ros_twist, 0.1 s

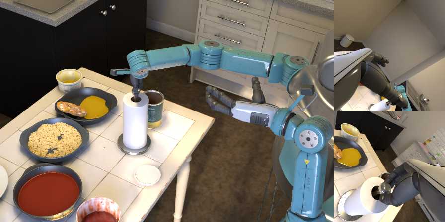R 569 -475 1031, 0 0 -100, -35 -94 0, 28, tips 13 23 125, 21 66 126, 5 65 125. L 469 63 1426, 0 -100 0, -99 0 12, 96, tips 15 12 123, 21 -106 124, 4 -106 125. Camera 900 816 2040, -26 -72 -64, -96 28 6

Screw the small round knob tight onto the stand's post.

right_twist: {linear: {x: -0.001, y: -0.001, z: 0.000}, angular: {x: 0.00, y: 0.00, z: 0.00}}
right_gripper: {position: 0.013}
right_thumb: {thumb_x: 0.011, thumb_y: -0.002, thumb_z: 0.004}
right_index: {index_x: 0.000, index_y: 0.000, index_z: 0.000}
right_middle: {middle_x: 0.000, middle_y: 0.000, middle_z: 0.000}
left_twist: {linear: {x: 0.000, y: -0.001, z: 0.000}, angular: {x: 0.00, y: 0.00, z: 0.00}}
left_gripper: {position: 0.096}
left_thumb: {thumb_x: 0.000, thumb_y: 0.000, thumb_z: 0.000}
left_index: {index_x: 0.000, index_y: 0.000, index_z: 0.000}
left_middle: {middle_x: 0.000, middle_y: 0.000, middle_z: 0.000}
